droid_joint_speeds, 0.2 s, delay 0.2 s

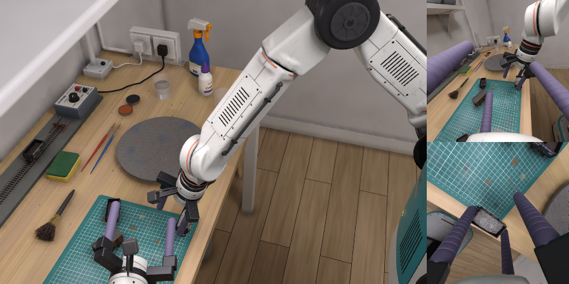R joints 139 -9 21 105 -34 -24 154, 629 -46 872, 32 0 -95, 95 -1 32, 79. L joints 127 52 29 107 63 -51 61, 636 116 1045, 30 -95 -7, -95 -30 7, 116. Torso joints 692. Camera 325 555 1767, 23 -68 -69, -95 -30 -2

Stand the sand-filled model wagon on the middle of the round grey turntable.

[0.02, 0.05, 0.00, 0.01, 0.00, -0.02, -0.03, 0.35, 0.00, 0.00, 0.00, 0.00, 0.00, 0.00, 0.00, 0.00, 0.001]
